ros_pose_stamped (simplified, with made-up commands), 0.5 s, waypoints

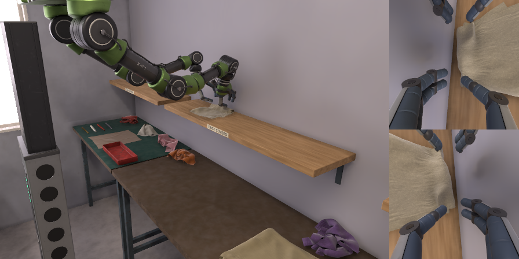R 799 -64 1215, 58 34 -74, 79 0 61, 26, tips 0 -22 145, 12 21 147, -12 21 147. L 798 66 1216, 58 -34 -74, -79 0 -62, 24, tips 0 21 145, 12 -20 146, -12 -20 147. Base. Camera -216 -1269 1607, 52 79 -33, 83 -55 0
right_pose: {position: {x: 0.7986, y: -0.0642, z: 1.2150}, orientation: {x: 0.617, y: 0.700, z: 0.342, w: 0.109}}
right_gripper: {position: 0.0257}
right_thumb: {thumb_x: 0.0000, thumb_y: -0.0221, thumb_z: 0.1455}
right_index: {index_x: 0.0115, index_y: 0.0210, index_z: 0.1465}
right_middle: {middle_x: -0.0115, middle_y: 0.0206, middle_z: 0.1466}
left_pose: {position: {x: 0.7979, y: 0.0655, z: 1.2155}, orientation: {x: -0.618, y: 0.699, z: -0.343, w: 0.111}}
left_gripper: {position: 0.0243}
left_thumb: {thumb_x: 0.0000, thumb_y: 0.0212, thumb_z: 0.1452}
left_index: {index_x: 0.0115, index_y: -0.0203, index_z: 0.1464}
left_middle: {middle_x: -0.0115, middle_y: -0.0201, middle_z: 0.1467}
base: {forward: 0.0000, left: 0.0000, turn_left: 0.000}

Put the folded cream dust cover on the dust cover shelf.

right_pose: {position: {x: 0.7808, y: -0.0644, z: 1.2395}, orientation: {x: 0.603, y: 0.694, z: 0.368, w: 0.137}}
right_gripper: {position: 0.0260}
right_thumb: {thumb_x: 0.0000, thumb_y: -0.0223, thumb_z: 0.1456}
right_index: {index_x: 0.0115, index_y: 0.0206, index_z: 0.1463}
right_middle: {middle_x: -0.0115, middle_y: 0.0205, middle_z: 0.1466}
left_pose: {position: {x: 0.7795, y: 0.0663, z: 1.2398}, orientation: {x: -0.603, y: 0.693, z: -0.369, w: 0.140}}
left_gripper: {position: 0.0250}
left_thumb: {thumb_x: 0.0000, thumb_y: 0.0213, thumb_z: 0.1451}
left_index: {index_x: 0.0115, index_y: -0.0204, index_z: 0.1464}
left_middle: {middle_x: -0.0115, middle_y: -0.0203, middle_z: 0.1466}
base: {forward: -0.0005, left: 0.0001, turn_left: 0.000}
